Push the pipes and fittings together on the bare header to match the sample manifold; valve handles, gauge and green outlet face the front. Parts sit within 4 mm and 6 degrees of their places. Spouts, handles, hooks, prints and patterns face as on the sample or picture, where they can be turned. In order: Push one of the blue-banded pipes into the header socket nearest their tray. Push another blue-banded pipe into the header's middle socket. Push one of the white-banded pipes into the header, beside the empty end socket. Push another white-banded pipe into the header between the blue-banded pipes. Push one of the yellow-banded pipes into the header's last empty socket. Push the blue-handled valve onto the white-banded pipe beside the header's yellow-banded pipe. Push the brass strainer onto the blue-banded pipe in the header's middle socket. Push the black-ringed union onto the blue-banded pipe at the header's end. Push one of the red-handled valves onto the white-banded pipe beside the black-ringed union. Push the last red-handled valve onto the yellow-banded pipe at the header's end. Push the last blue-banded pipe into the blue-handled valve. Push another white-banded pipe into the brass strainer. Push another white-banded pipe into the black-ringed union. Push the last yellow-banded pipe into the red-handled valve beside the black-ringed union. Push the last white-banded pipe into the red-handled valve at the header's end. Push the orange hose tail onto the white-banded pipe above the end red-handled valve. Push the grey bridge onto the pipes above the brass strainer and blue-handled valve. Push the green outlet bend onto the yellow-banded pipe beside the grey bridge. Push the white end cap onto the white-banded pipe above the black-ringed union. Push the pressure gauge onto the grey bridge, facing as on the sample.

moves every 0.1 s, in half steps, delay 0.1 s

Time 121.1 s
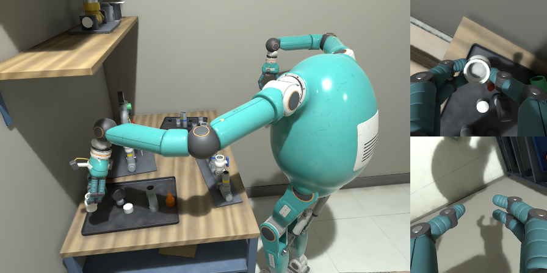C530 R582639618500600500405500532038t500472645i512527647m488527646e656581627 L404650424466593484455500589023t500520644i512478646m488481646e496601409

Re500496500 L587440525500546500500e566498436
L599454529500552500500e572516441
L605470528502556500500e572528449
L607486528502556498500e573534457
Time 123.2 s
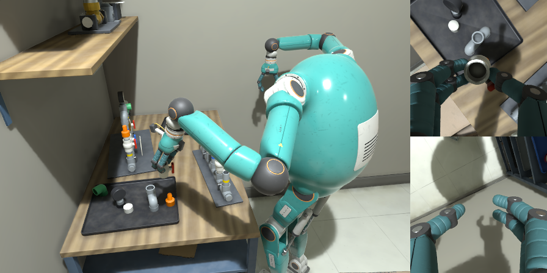C530 R580639618500600500405500530038t500472645i512527647m488527646e654580628 L459637441468592520553500585023t500520644i512478646m488481646e533611387

L488500524500504500500 B500500513
L488500528500506500500 B500500515
L486500532500508500500 B500499516
L484500536500508500500 B501499518
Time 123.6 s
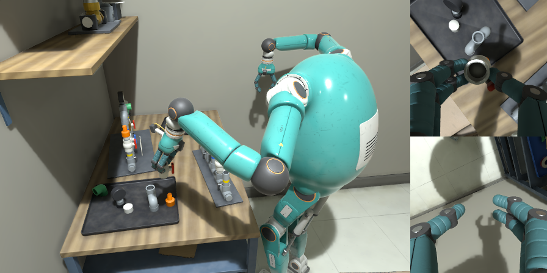C530 R575639617500600500403500526038t500472645i512527647m488527646e648580631 L459637441468593520553500585023t500520644i512478646m488481646e533610386

L483498540500508500500 B501500519
L482500541500508500500 B500500521
L482500541500508500500 B500500522
L483498543502508500500 B500499522
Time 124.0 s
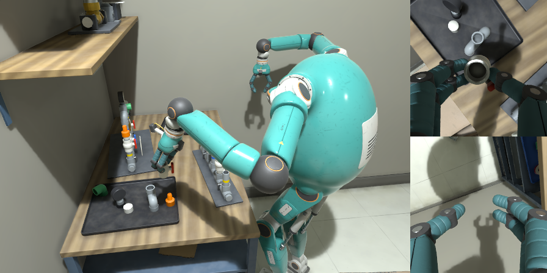C530 R568639615500600500402500520038t500472645i512527647m488527646e640580634 L459637441468593520553500585023t500520644i512478646m488481646e532607384

L480500546502510500500 B500499523
L481500546500510500500 B500500523
L480498546500510500500 B500500523
L480500544500508500500 B500500523
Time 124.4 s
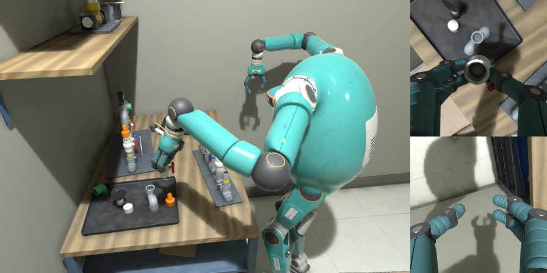C530 R559639613500600500401500512038t500472645i512527647m488527646e631580636 L459637441468593520553499585023t500520644i512478646m488481646e532604382

L483500542500508500500 B501499522
L482498542500508502500 B501499521
L482498539500508502500 B500500520
L484500537502508500500 B500500519
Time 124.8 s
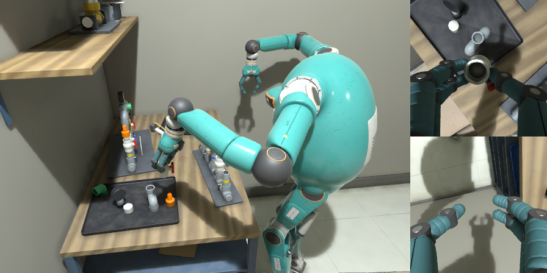C530 R552639610500600500400500505038t500472645i512527647m488527646e622580638 L459637441468592520553500585023t500520644i512478646m488481646e533599381

L487500532502508500500 B500500517
L487500530500506500500 B500500515
L489500526500506500500 B500500514
L490500522 B500499512
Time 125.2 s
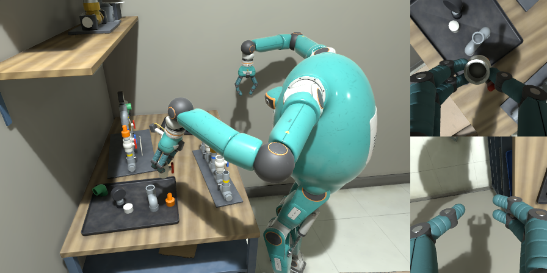C530 R548639608500600500400500501038t500472645i512527647m488527646e615580639 L459637441468592520553500585023t500520644i512478646m488481646e533596380

L493500517500504500500 B500499509
L494498513 B500500506
L495498509 B500500504
hold
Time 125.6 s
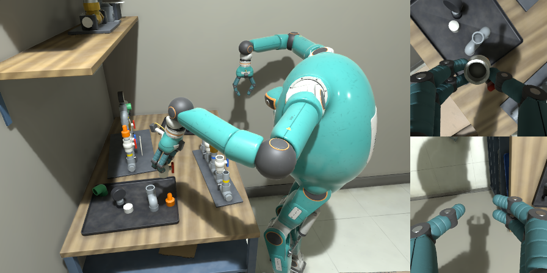C530 R546639607500600500400500499038t500472645i512527647m488527646e613580639 L459637441468592520553500585023t500520644i512478646m488481646e533594380

hold
L502500501
hold
Lt500473488i500528487
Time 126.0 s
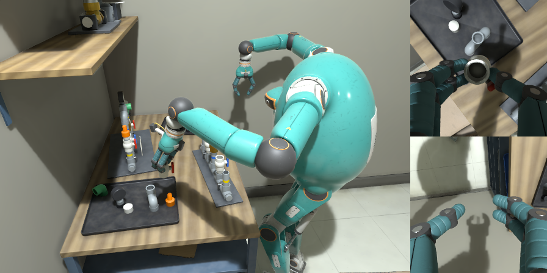C530 R546639607500600500400500499038t500472645i512527647m488527646e613580639 L459637441468592520553500585023t500520644i512478646m488481646e533594380

hold
hold
L505500512498504499500
L509500526498510499500
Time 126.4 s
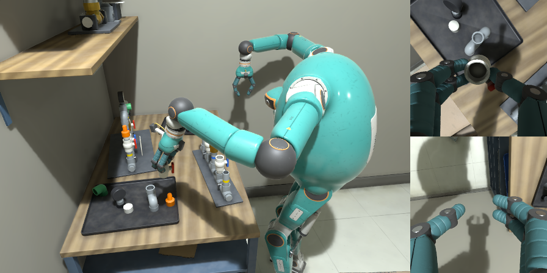C530 R546639607500600500400500499038t500472645i512527647m488527646e613580639 L459637442468593520553500584023t500520644i512479646m488481646e533593380

L518498550496518499500
L526500566493522496500
L525498568492522498500
L523498561494522498500
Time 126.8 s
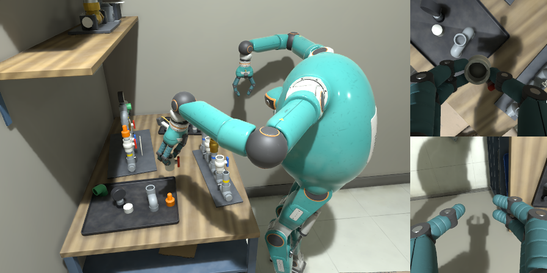C530 R546639607500600500400500499038t500472645i512527647m488527646e613580639 L464637454473594520565503576023t500520644i512479646m488481646e527585384

L524500558494522498500
Re500500500 L524500559494522498500e463506526
L526500566494524498500e451560531
L528500573494526498500e443570543
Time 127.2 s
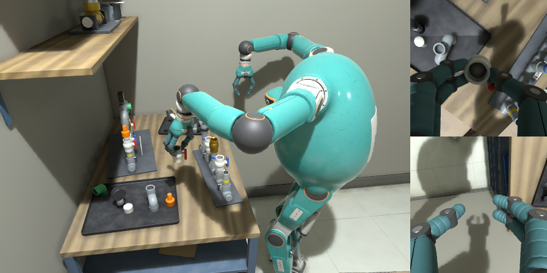C530 R546639607500600500400500499038t500472645i512527647m488527646e612580639 L471638470478596520579505561023t500520644i512479646m488481646e518586390

L527498575492526498500
L529496578492528500500
L524498564494522500500
L516498543496514501500
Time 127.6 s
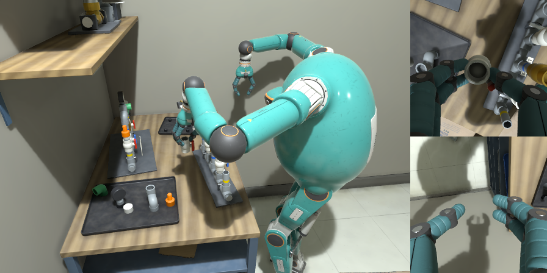C530 R546639607500600500400500499038t500472645i512527647m488527646e612580639 L476637483481597518588508548023t500520644i512479646m488481646e506597402

L509500519498508499500
L505500506
hold
hold
hold
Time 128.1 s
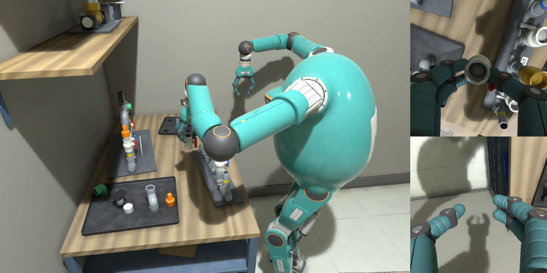C530 R546639607500600500400500499038t500472645i512527647m488527646e612580639 L477637486482597518589508544023t500520644i512479646m488481646e504598405

B500500504
B500500515
L500500500 B501499529
B501499542
B501499552
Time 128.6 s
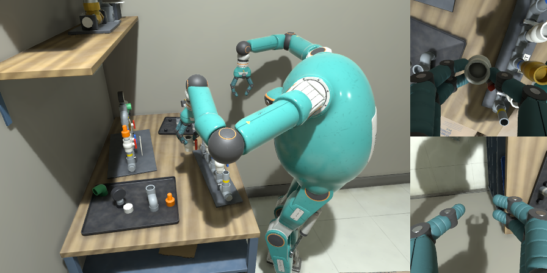C530 R539639603500600500400500493038t500472645i512527647m488527646e602580640 L478637478481597517586508550023t500520644i512479646m488481646e512598398

B501499561
B502499569
B502499573
B501499574
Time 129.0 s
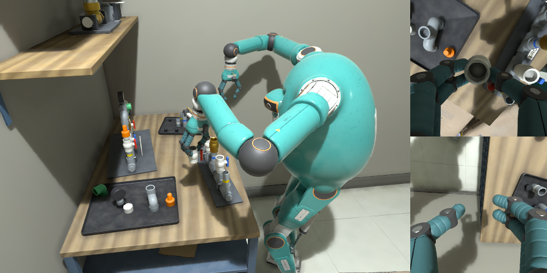C530 R521639590500600500404500474038t500472645i512527647m488527646e573580638 L485637455478597513575508566023t500520644i512479646m488481646e535598382

B501498572
B502498569
B502499563
B501499555
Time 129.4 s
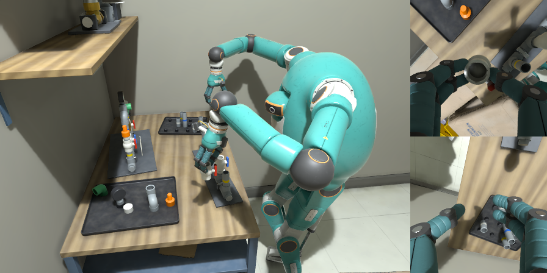C530 R502639569500600500413500451038t500472645i512527647m488527646e545580629 L500637430476597507557508582023t500520644i512479646m488481646e562598372

B501499544
B501500532
B500500519
hold
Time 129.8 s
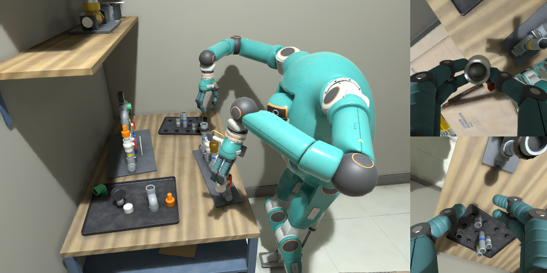C530 R496639559500600500418500443038t500472645i512527647m488527646e532580623 L507637420475597505549508587023t500520644i512479646m488481646e576598369

hold
hold
hold
hold
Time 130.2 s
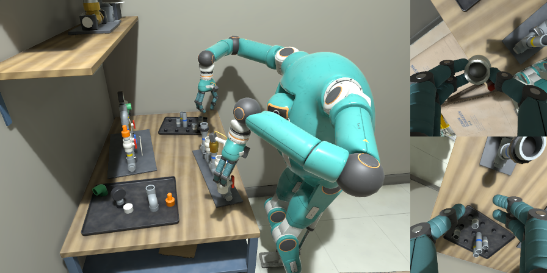C530 R496639559500600500418500442038t500472645i512527647m488527646e533580623 L508637420475597505548508587023t500520644i512479646m488481646e576598369

E496501
E477505
E445512
E412520
E389525
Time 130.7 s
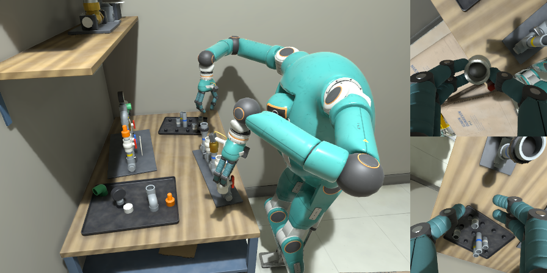C530 R496639559500600500418500442038t500472645i512527647m488527646e533580623 L508637420475597505548508587023t500520644i512479646m488481646e576598369

E382527
E393524
E421518
hold
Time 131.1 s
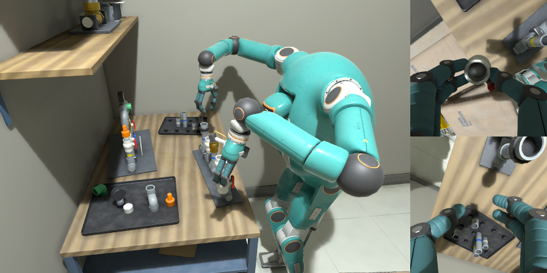C530 R496639559500600500418500442038t500472645i512527647m488527646e533580623 L508637420475597505548508587023t500520644i512479646m488481646e576598369

hold
hold
hold
hold
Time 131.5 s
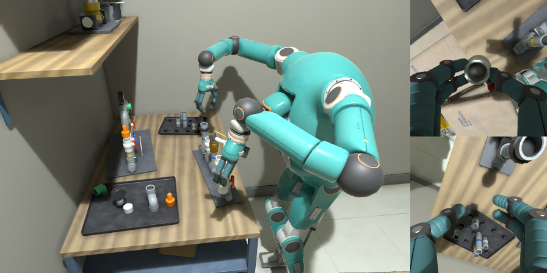C530 R496639559500600500418500442038t500472645i512527647m488527646e533580623 L508637420475597505548508587023t500520644i512479646m488481646e576598369

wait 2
L502488513
L505474529
L511464553
L517464576
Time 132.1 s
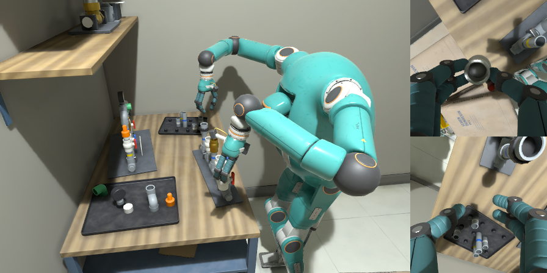C530 R496639558500600500418500442038t500472645i512527647m488527646e533580623 L509633424475597505548508587023t500520644i512479646m488481646e571597371

L520482593
L519504599e424502540
L518528594e430508543
L518542584500500500500e439528546
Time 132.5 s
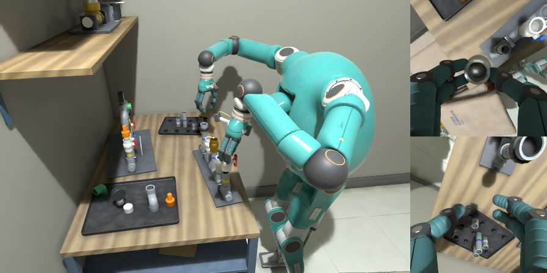C530 R496639559500600500418500442038t500472645i512527647m488527646e532580623 L513632444475597505548508587023t500520644i512479646m488481646e555599379

L514540561e459530538
L508528536e478512523
L505516515e490500508
L501506504e498498502
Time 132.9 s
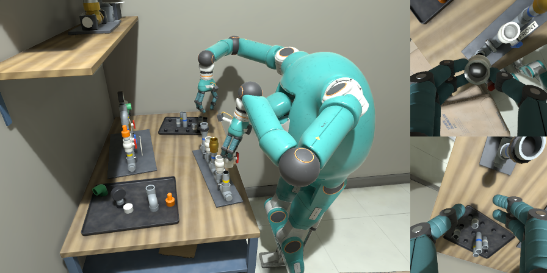C530 R496639559500600500418500442038t500472645i512527647m488527646e532580623 L515639456475597505548508587023t500520644i512479646m488481646e549603385

hold
hold
L494510499500502498500
L488522498500504498500
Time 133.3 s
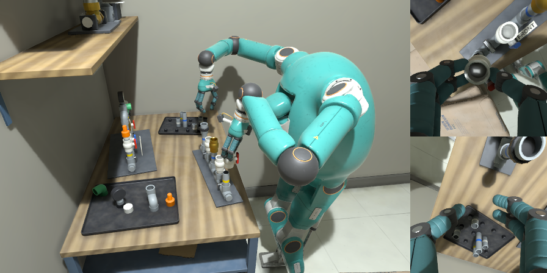C530 R496639559500600500418500442038t500472645i512527647m488527646e533580623 L515640457475597505548508587023t500520644i512479646m488481646e549603385

L486526498500504498500
L488524498501504496500
L492520499
L498516500
